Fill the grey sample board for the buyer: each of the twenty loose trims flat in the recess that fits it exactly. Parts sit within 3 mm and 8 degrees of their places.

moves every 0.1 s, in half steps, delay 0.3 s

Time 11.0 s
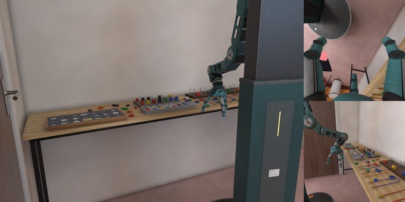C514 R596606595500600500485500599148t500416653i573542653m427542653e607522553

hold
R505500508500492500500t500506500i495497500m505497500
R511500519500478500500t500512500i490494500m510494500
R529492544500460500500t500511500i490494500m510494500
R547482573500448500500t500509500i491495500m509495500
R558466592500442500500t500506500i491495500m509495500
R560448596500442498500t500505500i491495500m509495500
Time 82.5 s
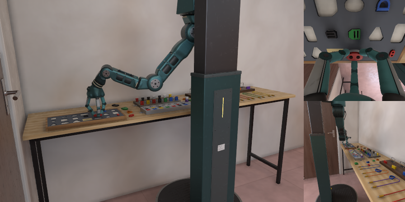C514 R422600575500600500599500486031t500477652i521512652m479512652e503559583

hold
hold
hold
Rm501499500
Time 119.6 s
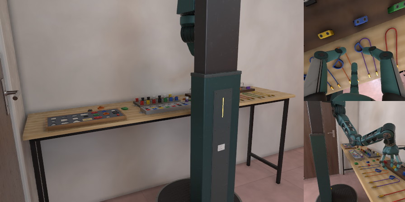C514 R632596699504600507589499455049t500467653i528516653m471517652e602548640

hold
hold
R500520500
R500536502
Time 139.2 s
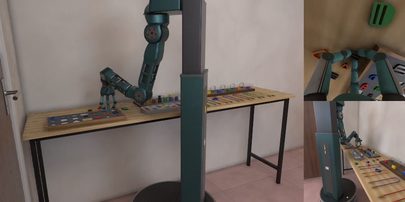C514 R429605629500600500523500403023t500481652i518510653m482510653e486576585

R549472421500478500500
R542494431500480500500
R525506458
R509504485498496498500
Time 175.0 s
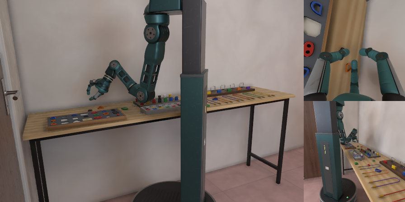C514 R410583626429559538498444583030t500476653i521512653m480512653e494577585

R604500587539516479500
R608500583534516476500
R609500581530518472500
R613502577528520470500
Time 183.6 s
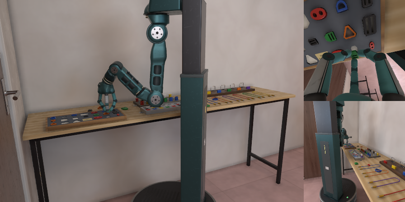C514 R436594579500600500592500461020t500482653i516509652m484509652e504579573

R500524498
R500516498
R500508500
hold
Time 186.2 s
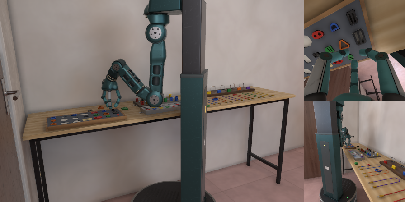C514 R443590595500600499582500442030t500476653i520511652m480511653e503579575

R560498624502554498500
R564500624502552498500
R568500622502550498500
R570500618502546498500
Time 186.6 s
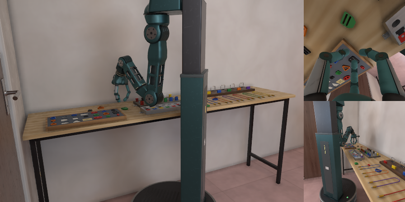C514 R454588620499600499553500415030t500476653i520511652m480511653e500579579

R576502615502544498500
R579502611502542498500
R587500607502540500500
R595500600502540500500
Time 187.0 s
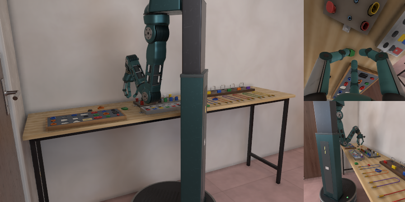C514 R469588645500600499522499403030t500476653i520511652m480511653e498577589

R602502592502538498500
R610502583502536498500
R619500570502536498500
R624500558502536498500
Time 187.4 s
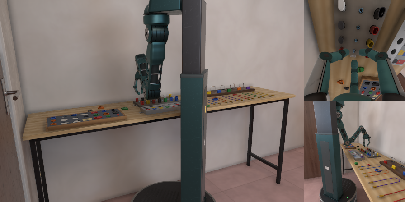C514 R488588665499600499495499400030t500476653i520511652m480511653e500575600

R629500544502534498500
R632502531500534500500
R635502515500534500500
R637500505502534498500
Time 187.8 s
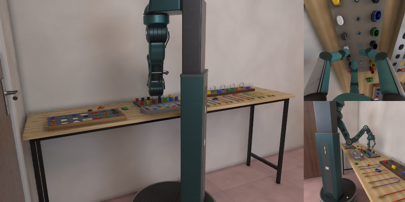C514 R513588677500600500470500405030t500476653i520511652m480511653e508571609

R636500493502534498500
R635500487500534498500
R635502479500532498500
R633502475500532498500
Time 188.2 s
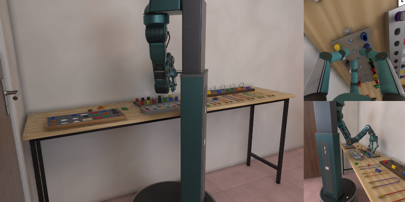C514 R541588679499600500448500415030t500476653i520511652m480511653e518569612

R630508467500532498500
R630512466500530498500
R626522464500528498500
R618532466500526498500
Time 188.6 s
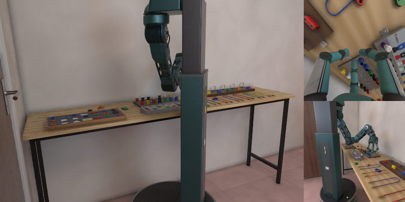C514 R569589674499600500429499429030t500476653i520511652m480511653e529567613

R587546474500518498500
R555550484500512498500
R524536492
hold
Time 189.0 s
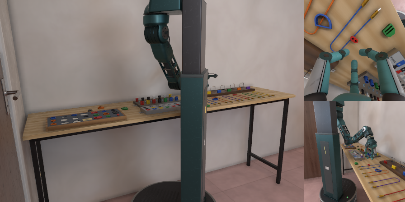C514 R592596667499600500418499443030t500476653i520511652m480511653e539564611

hold
hold
hold
hold
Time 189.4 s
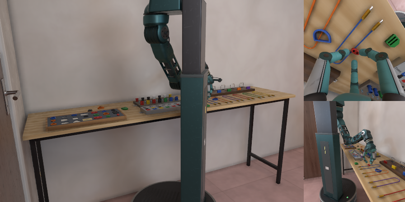C514 R595600666500600499417500445030t500476653i520511652m480511653e540564610

R500518500
R500536500
R500538500
R500526500
R500514500
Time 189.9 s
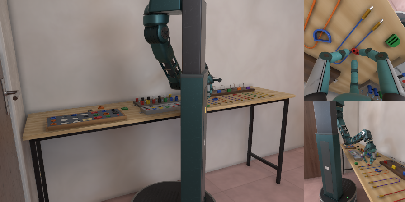C514 R595603666500600499417500445030t500476653i520511652m480511653e539565609

hold
hold
Rt500503500i498499500m502499500
Rt500505500i496498500m504498500
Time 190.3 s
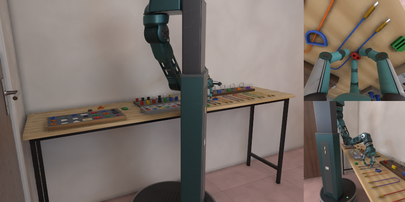C514 R595607666500600500417500445029t500477652i520511652m480511652e538565609

Rt500505500
R498504498t500505500i496498500m504498500
Rt500505500i496498500m504498500
Rt500505500i496498500m504498500
Rt500501499i498499499m502499499
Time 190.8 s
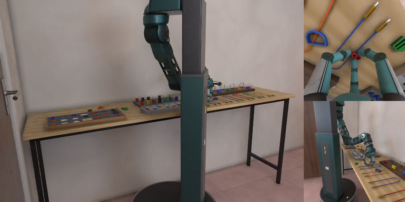C514 R596607666500600500417500445021t500482653i516509652m484509652e538565609

hold
Rt500500499
R498500498
R498490500
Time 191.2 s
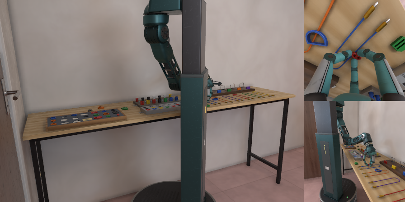C514 R595607666500600500417500445019t500483652i516509653m484509652e538565609

R496468500502502500500
R490444503506508496500
R460432505515528489500
R424430507527548486500
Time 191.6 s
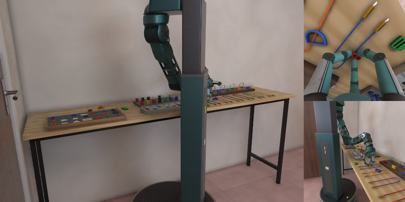C514 R595604666500600500416500445019t500483652i516509652m484509652e538565609

R398442509535558488500
R390456511542562491500
R386470511546560497500
R383476514548558505500
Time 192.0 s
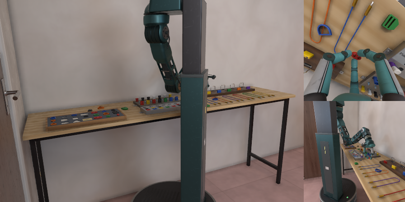C514 R582591668511598516405515472019t500483652i516509652m484509652e528570606

R377482514551552513500
R373488516553546521500
R371492516554538529500
R369494517552532535500
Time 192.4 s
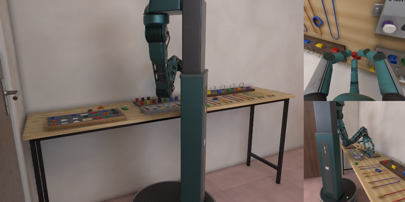C514 R559585671521588542403515518019t500483652i516509652m484509652e515575599

R367494515549524541500i498499499
R367496515543518547500
R366496511537512552500
R366496507534506554500
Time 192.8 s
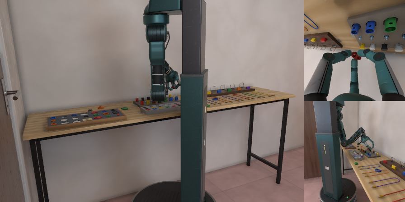C514 R532583675516572567410483540019t500483652i516509652m484509652e507577590

R366498501526500554500
R366498497520496555500
R365498489512494555500
R367498483506492558500
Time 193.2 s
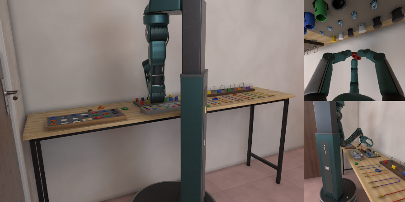C514 R504581677498556583426443537019t500483652i516509652m484509652e505578585

R368500474498490556500
R370502468492488555500
R371502460483488553500
R373502452477488550500
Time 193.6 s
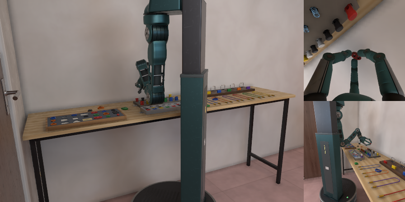C514 R477581674475546585452418531019t500483652i516509652m484509652e504579582

R376502446471488546500
R380502440467490544500
R383504433461492541500m502500499
R387504425454492537500m502500499
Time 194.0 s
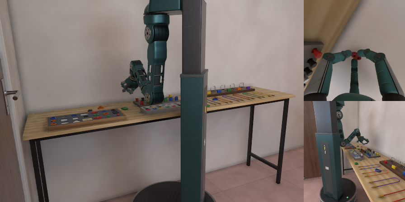C514 R450581664454545576480411541019t500483652i516509652m484509652e502578583

R391504419448494531500m502500499
R394506415444498526500
R400506410437504518500m502500500
R404506406433510512500m502500500
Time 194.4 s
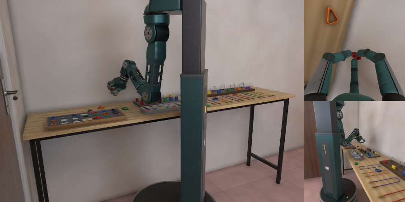C514 R427582649439552560500425566019t500483652i516509652m484509652e497578586

R407508402430516505500m502500500
R411508400430522497500m502500499
R415508399431530486500m502500499
R420508403435538480500m502500499
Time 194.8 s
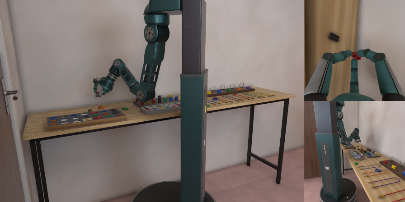C514 R408583630437568537512461591019t500483652i516509652m484509653e488575590

R422510407440544476500m502500499
R424512411446550473500m502500499
R426512415454554469500m502500499
R429514418462558466500m502500499
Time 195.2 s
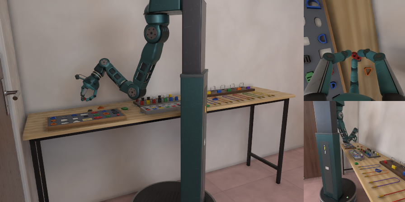C514 R392586610454587516535501594019t500483652i516509652m484509652e474570591

R431518424470560466500m502500500
R437522430478560465500m502500500
R450526443488552469500m502500500
R463526460494540474500i497499499m503499499
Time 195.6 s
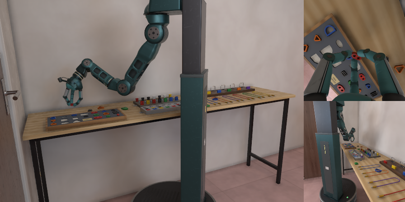C514 R378589593481598504571511570019t500483652i516509652m484509652e459563587

R481518479497522486500i497499499m503499499
R493506492i498499499m502499499
Rm502500499
Rm502500499
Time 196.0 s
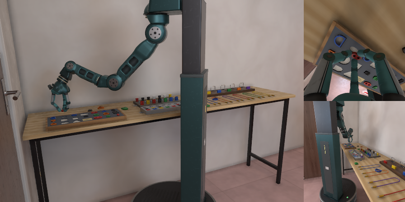C514 R370594584500600500589500546019t500483652i515509652m484509652e449555582

R500504500m502500499
R500518500500504500500m502499499
R500530500500508500500i498500499
R500532500i498500499
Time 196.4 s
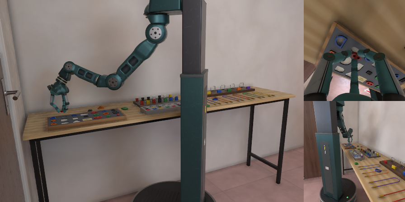C514 R371594584500600500589500546019t500483652i516509652m484509652e449555582

R498524498500502500500i498500499
R500514498i497499499
R500508500i497499500
Ri498500500
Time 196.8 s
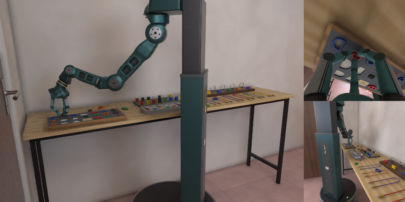C514 R370600584500600500591500542019t500483652i516509652m484509652e450557582

R500502500i498500499
Ri497500499
Ri497499499m502500499
Ri498500499m502500499
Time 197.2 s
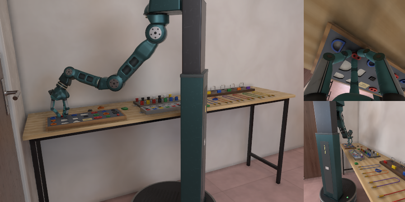C514 R370601584500600500591500542019t500483652i516509653m484509652e451557582

Ri498500499m502500499
Ri499500500m501500500
Ri500500501
Rt500499500i501500500m499501500
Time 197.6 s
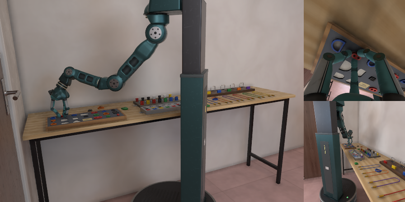C514 R370602583500600500591500542019t500483652i516509652m484509652e451557582

Rt500498500i502501500m498501500
Rt500497500i502501500m498501500
Rt500497500i502501500m498501500
Rt500497500
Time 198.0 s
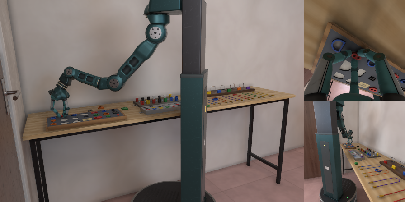C514 R370601583500600500591500542021t500482652i517510653m483510652e451557582

Ri502501500
R502494502
R508484505
R510482505
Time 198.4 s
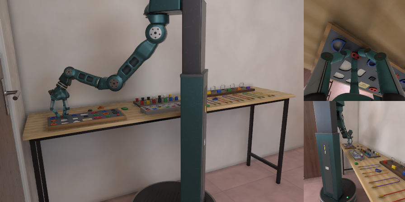C514 R370601583500600500591500542026t500479652i518510652m482511652e451557582

hold
hold
hold
hold
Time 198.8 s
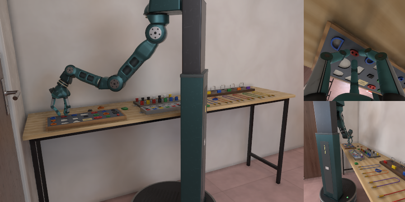C514 R372599584500600500591500542027t500478652i519511653m481511652e451557582

hold
Rt500505500i496497500m504498500
hold
Rt500505500i495497500m504498500
Rt500505500i495497500m504498500
Rt500505500i495497500m504498500
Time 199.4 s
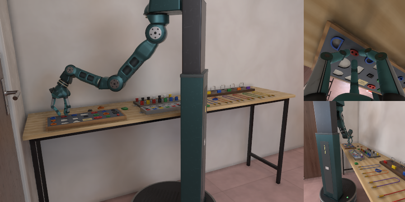C514 R372599584500600500591500542023t500481652i518510653m483510652e451557582

Rt500505500i495497500m504498500
Rt500505500i495497500m504498500
Rt500505500i495497500m504498500
Rt500505500i495497500m504498500
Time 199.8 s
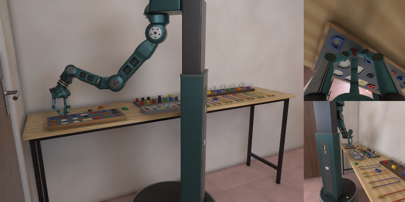C514 R372599584500600500591500542011t500487652i512507653m487507652e451557582

Rt500505500i495497499m504497500
R500506500i496498499m505497500
R500516500t500502499i496498498m502499499
R500522500t500504498i495497497m503498498
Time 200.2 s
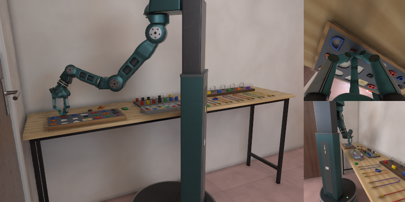C514 R372599584500600500591500542001t500492653i507504654m491505653e451557582

R502522500i495497498m503498498
R502524500i495497498
hold
R500516500
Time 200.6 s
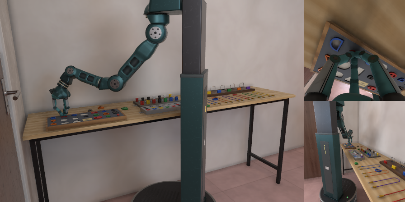C514 R372600584499600500591501542000t500493653i507504653m492505653e451558582

R502502500
R502496500
hold
R502496500
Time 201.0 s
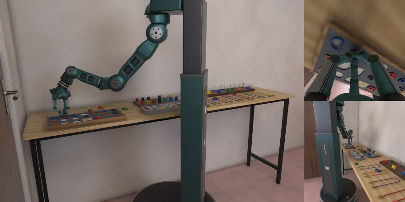C514 R372600584499600500591501542000t500493653i506504653m492504653e451558582

hold
hold
R498500500
R500498502500502500500
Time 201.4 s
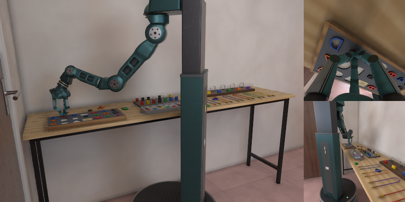C514 R372600584500600500591500542000t500493653i507504654m492505653e451558582

R509484513500504500500t500497499i501501498m498501499
R520470533500506500500t500486500i512507500m489507500
R540472566500512500500t500478499i519511499m482510499
R560484594500520500500
